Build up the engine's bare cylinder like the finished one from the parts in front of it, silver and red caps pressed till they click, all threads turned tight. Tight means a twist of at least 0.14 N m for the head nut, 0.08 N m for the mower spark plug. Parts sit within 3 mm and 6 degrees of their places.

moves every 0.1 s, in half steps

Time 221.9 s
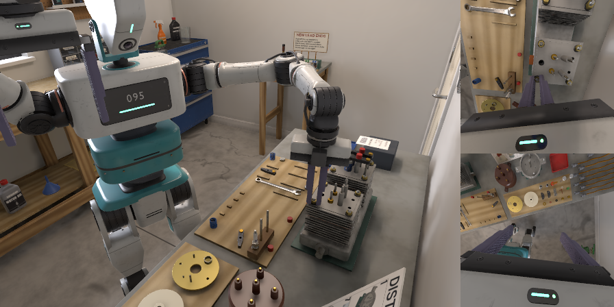C530 R427554363500600500417500445128e360512386 L547628401500600500591500458012e541562477

L502500501500614500500
L502500501500614500500
L502500501500614500500
L502500501500614500500e500500500
L502500501500614500500
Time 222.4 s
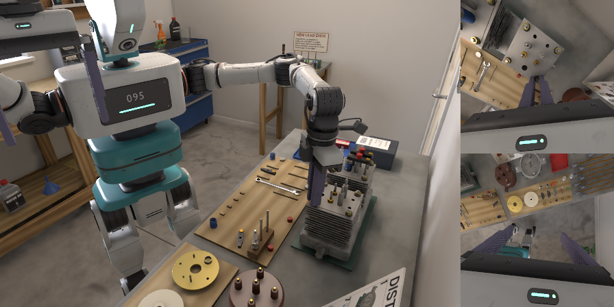C530 R427553363500600500417500445128e360512386 L547628402500600500506500400012e541563476

L502500501500612500500
L502500501500612500500
L502500501500614500500
L502500501500610500500
L502500501500590500500e499496502
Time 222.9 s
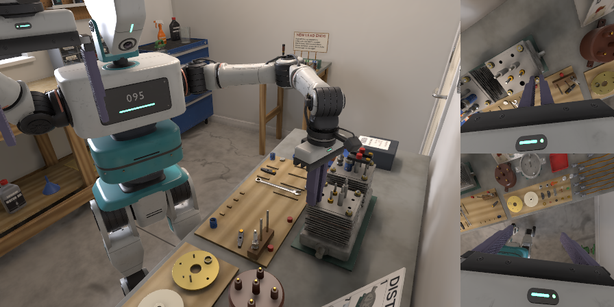C530 R427553363500600500417500445128e360512386 L547628402500600500416500446012e541565476

L502500501498564499500
L501500498500534500500
L501500498500512500500
hold
hold
L502500501500500500510
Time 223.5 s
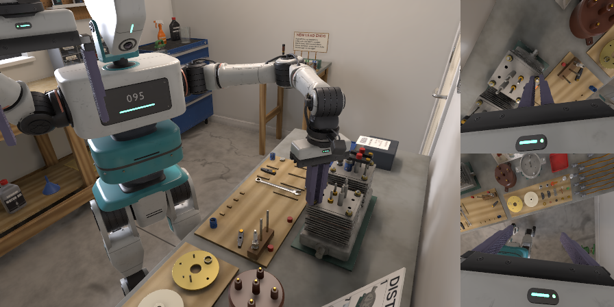C530 R427553363500600500417500445128e360512386 L547628402500600500403500475012e541564476

L500500500500500500509
hold
hold
L500500500
hold
L500500500500482500500
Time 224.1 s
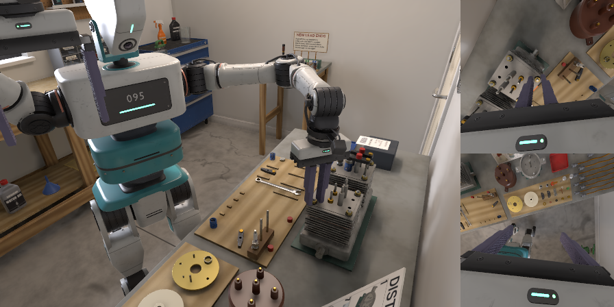C530 R427553363500600500417500445128e360512386 L547628402500600500404500473021e541564476

L500500500500454500500
L500500500500424500500
L500500500500402500500
L500500500500390500500
L500500500500386500500
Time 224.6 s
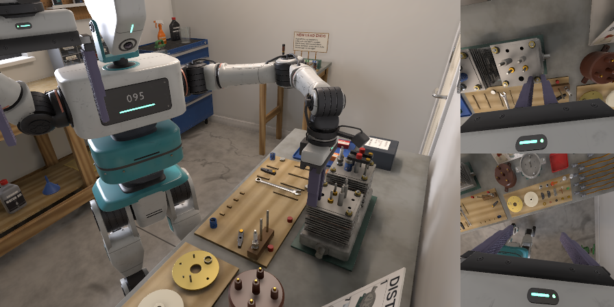C530 R427553363500600500417500445128e360512386 L547628402500600500455500411021e541564476

L500500500500386500500e499490502
L500500500500388500500
L500500500500388500500
L498502499500386500500
L500500500500386500500
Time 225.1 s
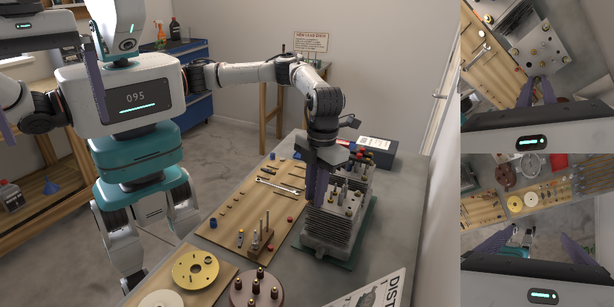C530 R427553363500600500417500445128e360512386 L547628402500600500557500418021e541563477

L500500500500386500500
L500500500500386500500
L500500500500386500500e499492497
L500500500500386500500
L500498500500386500500
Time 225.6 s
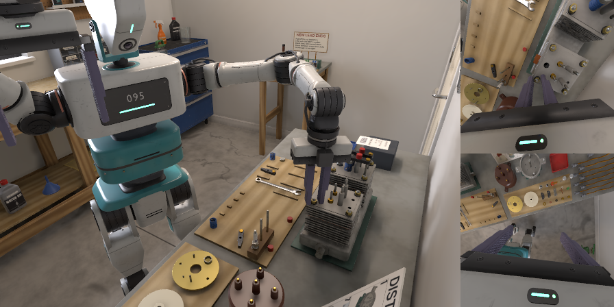C530 R427553363500600500417500445128e360512386 L547628402500600500599500512021e541562476

L500500500500388500500
L500500500500388500500e499490497
L500500500500386500500
L500500500500386500500
L500500500500386500500
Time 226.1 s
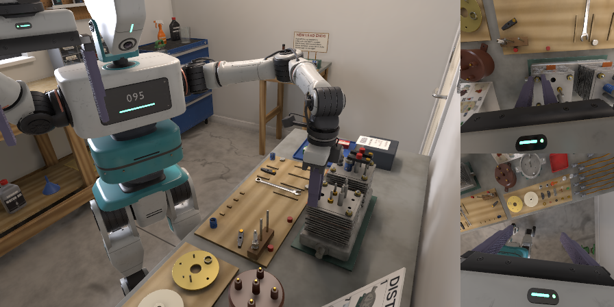C530 R427553363500600500417500445128e360512386 L547628402500600500537500593021e541560477

L500500500500386500500
L500500500500386500500
L500500500502386501500e497490497
L500500500502400501500
L500500500500422500500
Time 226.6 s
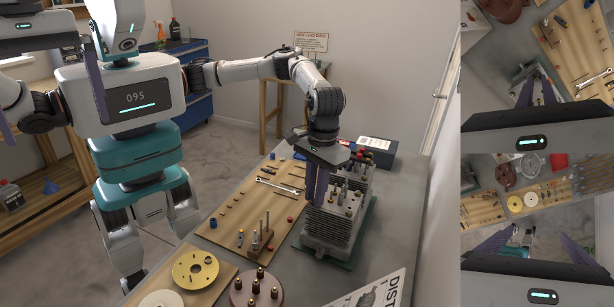C530 R427553363500600500417500445128e360512386 L547628402500600500441500581021e540558476

L500500500500450500479
hold
L500500500500496500500
hold
hold
hold
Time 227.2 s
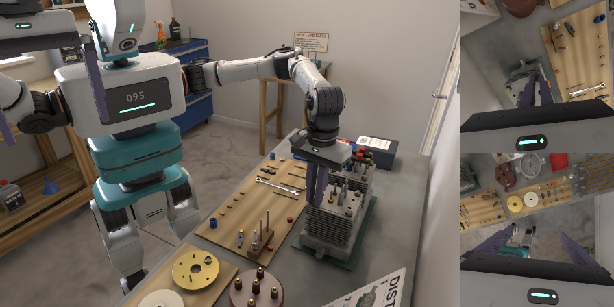C530 R427553363500600500417500445128e360512386 L547628402500600500429500571012e540558476

L500500500500518500500
L500500500500548500500
L500500500500578500500
L500500500500602500500
L500500500500614500500
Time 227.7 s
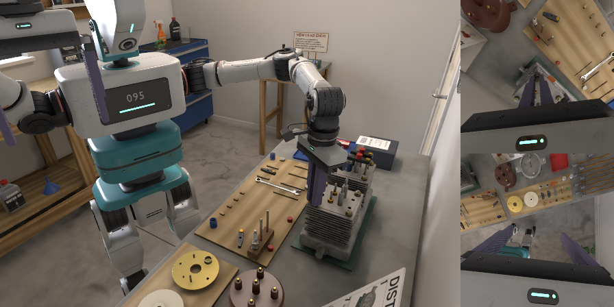C530 R427553363500600500417500445128e360512386 L547628402500600500477500597012e541559476

L500500500500618500500e499498502
L500500500500618500500
L500500500500618500500
L500500500500618500500
L500500500500618500500
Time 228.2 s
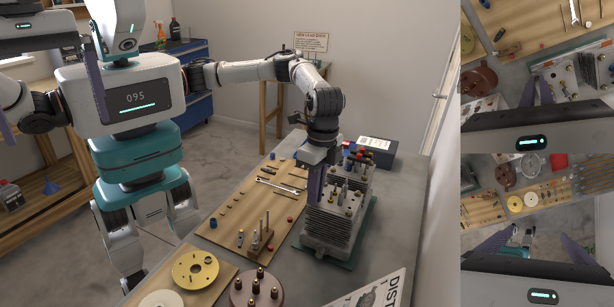C530 R427553363500600500417500445128e360512386 L547628401500600500577500564012e541560476

L500500500499618502500
L500500500499618502500
L500500500500616500500
L500500500500616500500
L502500501499618502500e501502504
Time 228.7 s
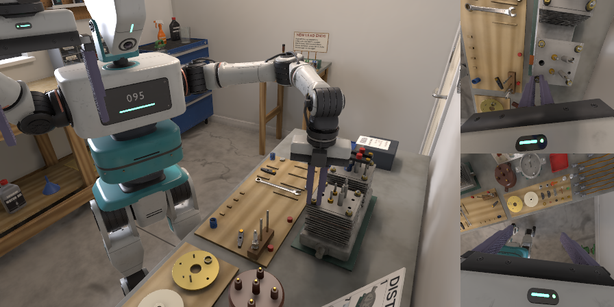C530 R427553363500600500417500445128e360512386 L547628401500600500591500459012e541563476

L502500501499618502500
L502500501500618500500
L502500501500618500500
L502500501500606500500
L502500501500584500500e499496502
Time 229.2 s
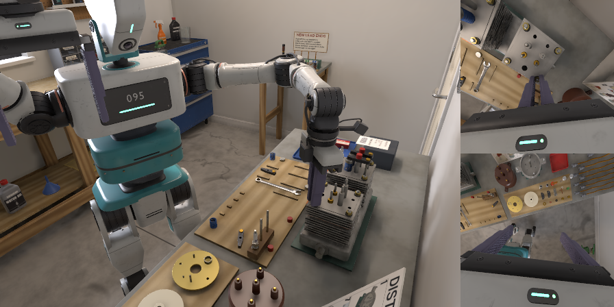C530 R427553363500600500417500445128e360512386 L547628402500600500508500400012e541564476

L500500500500554500500
L498500499500526500500
L497500501
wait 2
L497500501500502500510
L497500501500502500508
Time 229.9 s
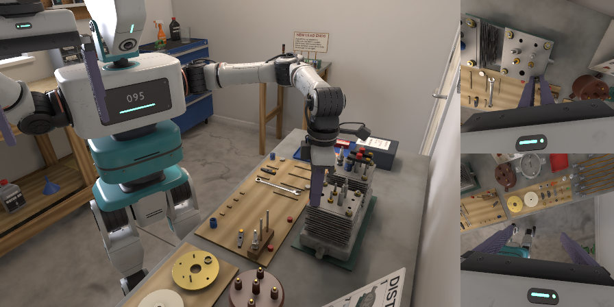C530 R427553363500600500417500445128e360512386 L547628401500600500484500401013e541563477

hold
hold
hold
hold
hold
hold
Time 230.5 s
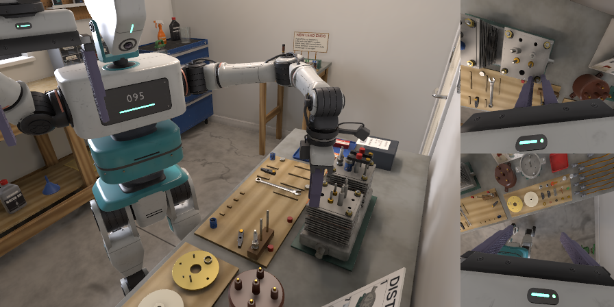C530 R427553363500600500417500445128e360512386 L547628402500600500483500401021e541563477

L500474500500504500496
L494450500500508500500
L475444504500514500500
L454456509500520500500
L428486512500524500500
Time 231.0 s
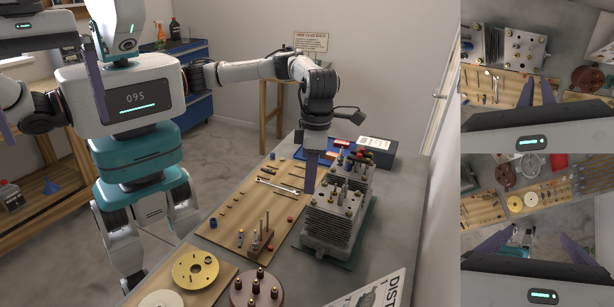C530 R427553363500600500417500445128e360512386 L542618403500600500473500404017e541559478

L405522515502528501500
L403556516502532501500
L414574516500532500500
L445570510499524502500
L475554504499514502500
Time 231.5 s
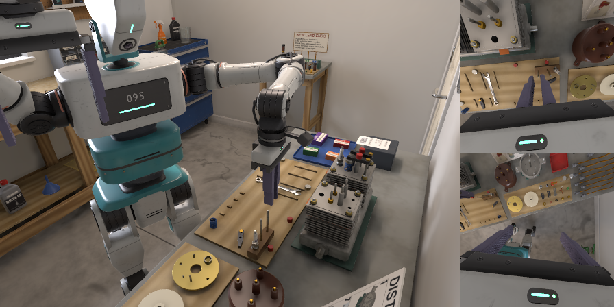C530 R427553363500600500417500445128e360512386 L520631406500600500448500414017e542564478

L493530502
L497510501
hold
hold
hold
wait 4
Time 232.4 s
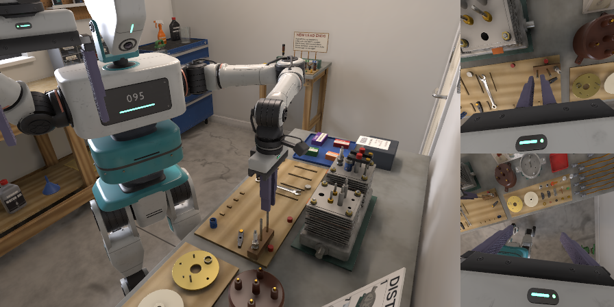C530 R427553363500600500417500445128e360512386 L518635407500600500446500416017e542566478

L498512499
L498526499e498502493
L498536499
L499536497
L500530500
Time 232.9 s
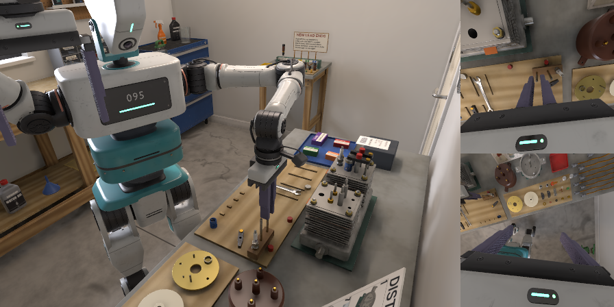C530 R427553363500600500417500445128e360512386 L518643406500600500446500416017e542568478

L502518501
L500510500
hold
hold
L500498500500500500483
hold
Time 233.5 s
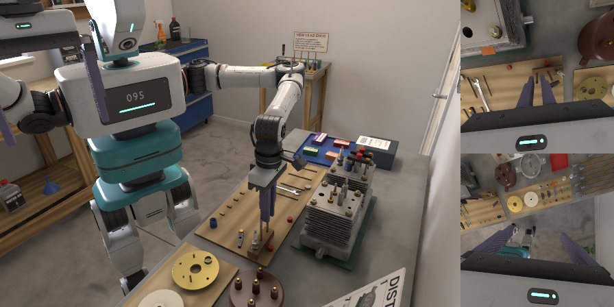C530 R427553363500600500417500445128e360512386 L518645406500600500446500416017e542569478

hold
hold
hold
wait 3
L500484500
L500466500
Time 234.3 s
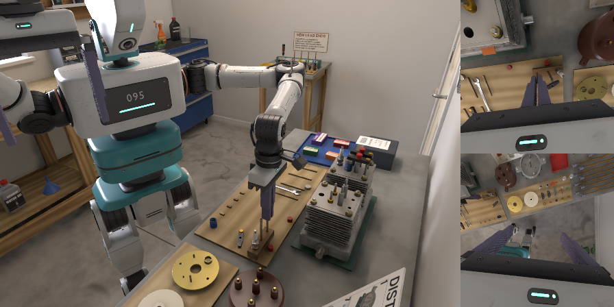C530 R427553363500600500417500445128e360512386 L518643407500600500446500416005e542568478

L500456500
L504448499
L517428500
L535406498
L552398497502500501500
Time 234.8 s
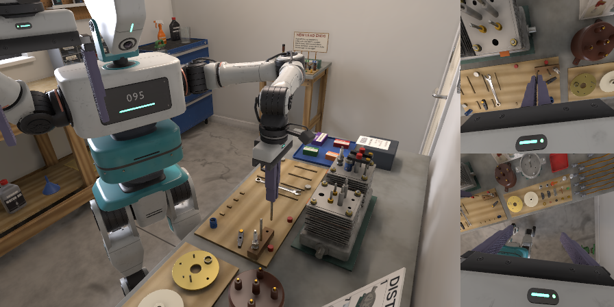C530 R427553363500600500417500445128e360512386 L522625406500600499446499416005e542562479

L565396496
L574402495
L582408496e487460489
L593416495e485462484
L600426493e480464474
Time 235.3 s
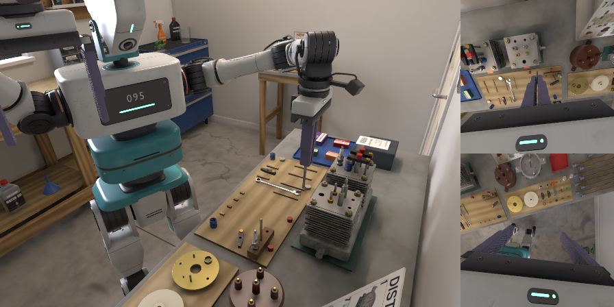C530 R427553363500600500417500445128e360512386 L543599405499600500446500416005e539552477

L605446493e477474462
L602466494
L589496496
L573526497
L556560497
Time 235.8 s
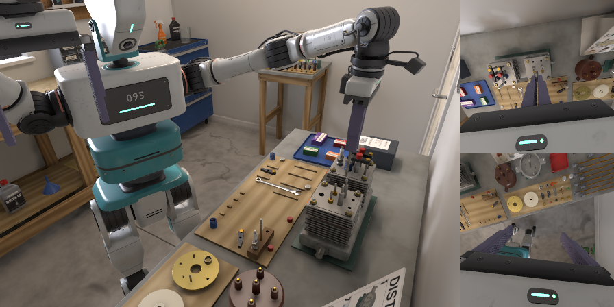C530 R427553363500600500417500445128e360512386 L568593404499600500446499416005e533549465

L539582497
L522576497
L507556498
L500528500
hold
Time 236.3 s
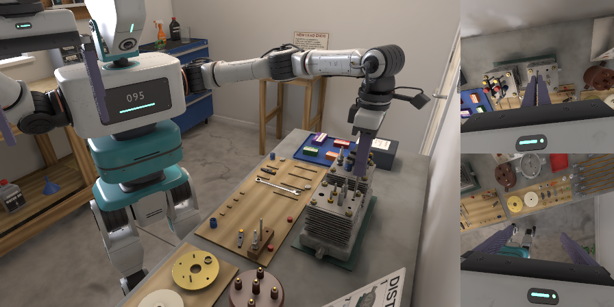C530 R427553363500600500417500445128e360512386 L573609403500600500446500416005e536556467

L498500499
hold
L500500500
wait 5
L500502500
L500506500
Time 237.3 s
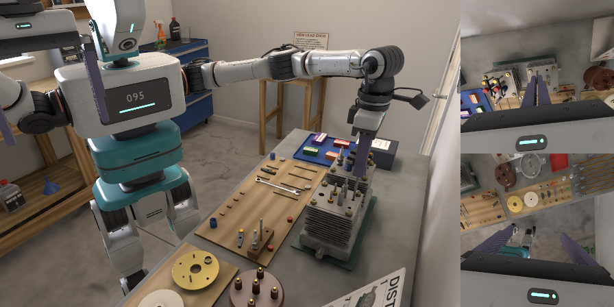C530 R427553363500600500417500445128e360512386 L573609403500600500446500416005e536556467

L500508500
L500506500
L500508500
L500510500
L500510500
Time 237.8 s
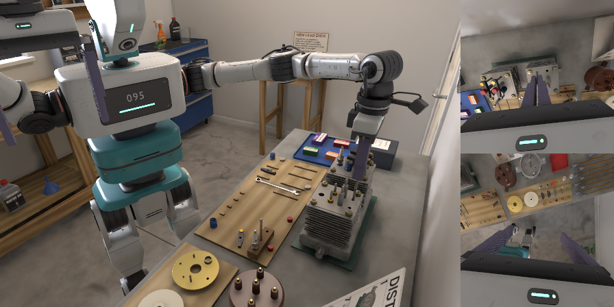C530 R427553363500600500417500445128e360512386 L573612403500600500446500416005e536558467

L500510500
L500510500
L500512500
L500512500
L500510500
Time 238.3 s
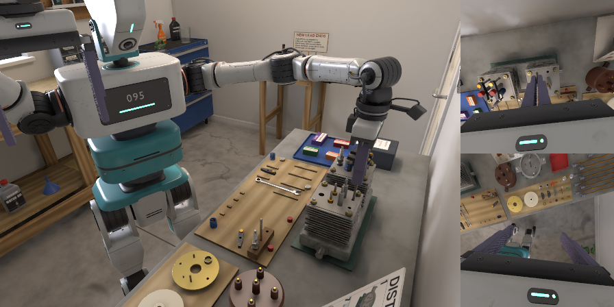C530 R427553363500600500417500445128e360512386 L573615403500600500446500416005e537559468

L500510500
L500510500
L500510500
L500512500
L500512500
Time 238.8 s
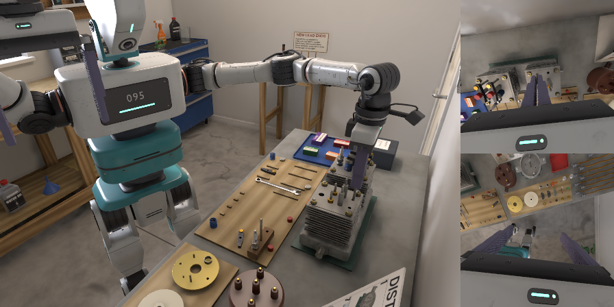C530 R427553363500600500417500445128e360512386 L573618403500600500446500416005e538560468

L500510500
L500510500
L500510500
L500512500
L500512500
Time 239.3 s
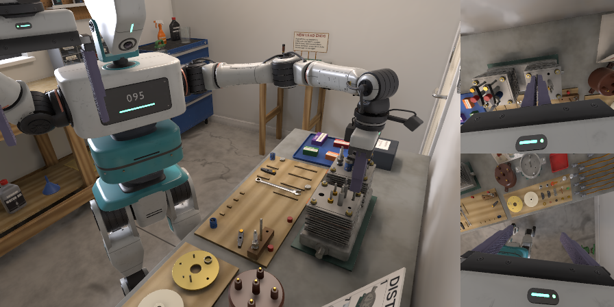C530 R427553363500600500417500445128e360512386 L573621403500600500446500416005e538562469

L500510500
L500510500
L500512500
L500512500
L500510500
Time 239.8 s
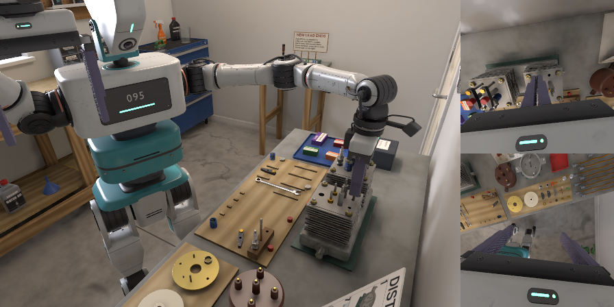C530 R427553363500600500417500445128e360512386 L573624403500600500446500416005e538563469

L500508500
hold
hold
hold
L500500500
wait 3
L500500500500500500511
hold
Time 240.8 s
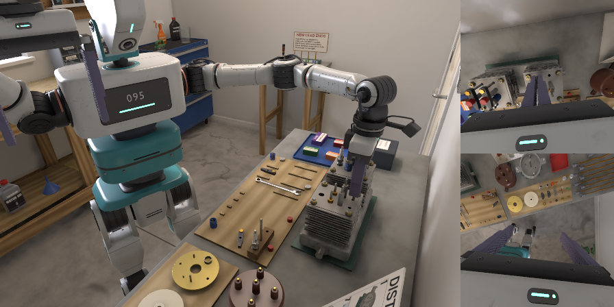C530 R427553363500600500417500445128e360512386 L573624403500600500446500416005e539563469

hold
hold
hold
hold
hold
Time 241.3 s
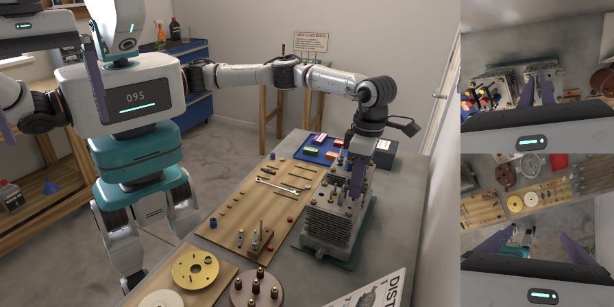C530 R427553363500600500417500445128e360512386 L573624403500600500446500416016e539563469

hold
hold
L500478500
L496454499
L482428498
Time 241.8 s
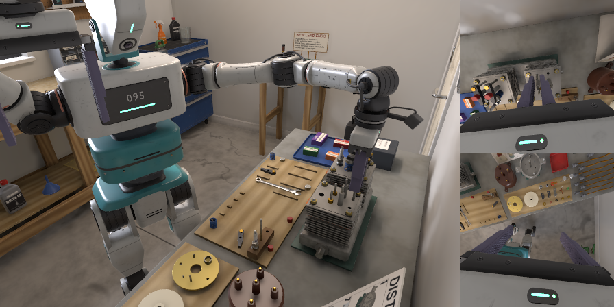C530 R427553363500600500417500445128e360512386 L572618403500600500446500416016e538561469

L467416499
L444428495
L424456494
L401488492
L386514491
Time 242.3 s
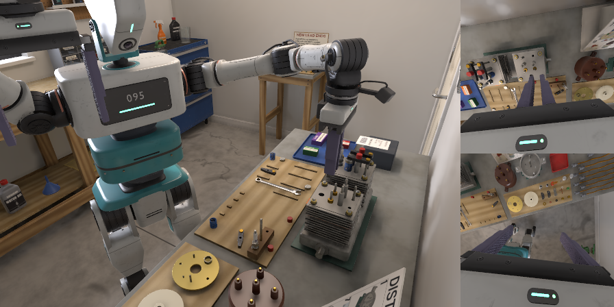C530 R427553363500600500417500445128e360512386 L552605401501600500446500416016e538555473

L382538492
L384556492
L388570492e502520494
L395578492
L407582492
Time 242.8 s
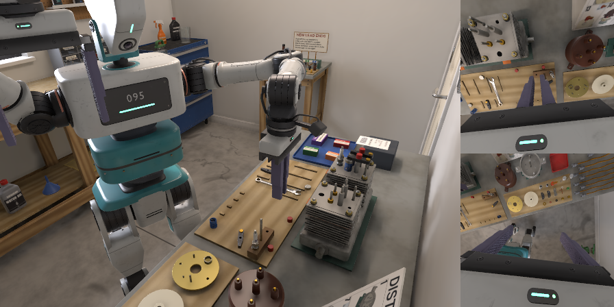C530 R427553363500600500417500445128e360512386 L522622400501600500446501416016e539560473

L424582494
L453568496
L479550499
L494526500
hold
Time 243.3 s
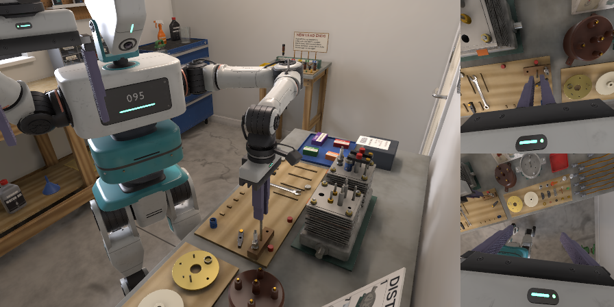C530 R427553363500600500417500445128e360512386 L513636399500600500446500416016e539566469

hold
hold
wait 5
L500514500
L500526500
L500534500
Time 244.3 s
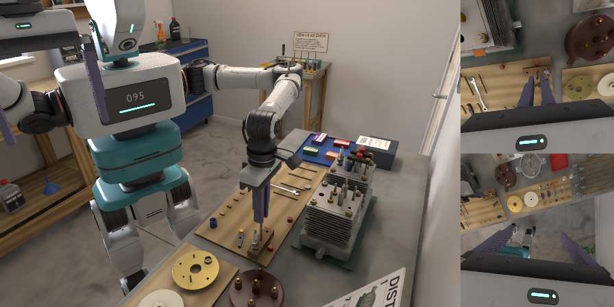C530 R427553363500600500417500445128e360512386 L513639399500600500446500416016e539568469

L498534499
L500528500
L500518500
hold
L500502500
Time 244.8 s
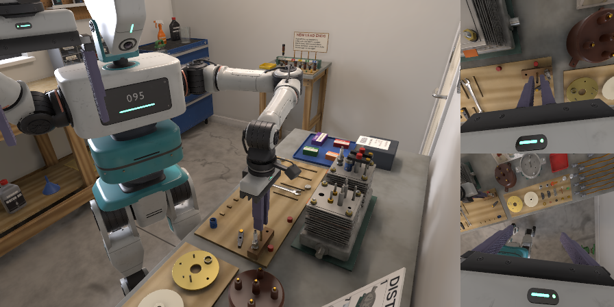C530 R427553363500600500417500445128e360512386 L513645399500600500446500416016e539571469

L500500500500502500484
hold
L500500500500500500500
hold
hold
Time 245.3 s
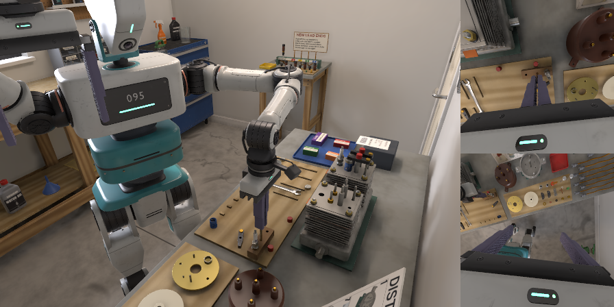C530 R427553363500600500417500445128e360512386 L513645399500600500446500416005e539571469

hold
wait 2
L500484500
L500466500
L500454500
L504448499
